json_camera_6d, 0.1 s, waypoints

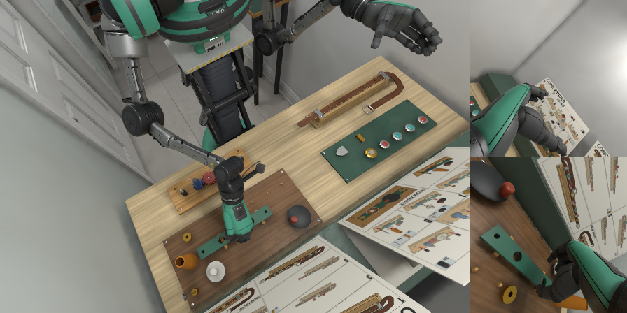R -1 220 681, -27 58 77, 51 76 -40, 33, tips 15 14 124, 15 79 126, 6 43 74, -10 40 66, -21 39 60. L 368 -248 493, -10 93 -36, -99 -4 15, 96, tips 15 12 123, 21 -106 124, 4 -106 125, -13 -107 122, -28 -104 102. Base. Camera 770, -9 -41 -91
{"right": {"position": [-0.001, 0.220, 0.681], "rotation": [0.817, -0.287, 0.500, 0.511, 0.763, -0.395], "gripper": 0.033, "thumb": [0.015, 0.014, 0.124], "index": [0.015, 0.079, 0.126], "middle": [0.006, 0.043, 0.074], "ring": [-0.010, 0.040, 0.066], "little": [-0.021, 0.039, 0.060]}, "left": {"position": [0.368, -0.248, 0.493], "rotation": [-0.123, -0.372, -0.920, -0.988, -0.045, 0.151], "gripper": 0.096, "thumb": [0.015, 0.012, 0.123], "index": [0.021, -0.106, 0.124], "middle": [0.004, -0.106, 0.125], "ring": [-0.013, -0.107, 0.122], "little": [-0.028, -0.104, 0.102]}, "base": [0.000, 0.000, 0.000]}

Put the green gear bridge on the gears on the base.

{"right": {"position": [0.000, 0.226, 0.694], "rotation": [0.817, -0.289, 0.499, 0.512, 0.761, -0.397], "gripper": 0.033, "thumb": [0.015, 0.013, 0.124], "index": [0.015, 0.078, 0.126], "middle": [0.006, 0.044, 0.074], "ring": [-0.010, 0.040, 0.065], "little": [-0.021, 0.039, 0.060]}, "left": {"position": [0.368, -0.247, 0.492], "rotation": [-0.123, -0.372, -0.920, -0.988, -0.045, 0.151], "gripper": 0.096, "thumb": [0.015, 0.012, 0.123], "index": [0.021, -0.106, 0.124], "middle": [0.004, -0.106, 0.125], "ring": [-0.013, -0.107, 0.122], "little": [-0.028, -0.104, 0.102]}, "base": [0.000, 0.001, 0.000]}
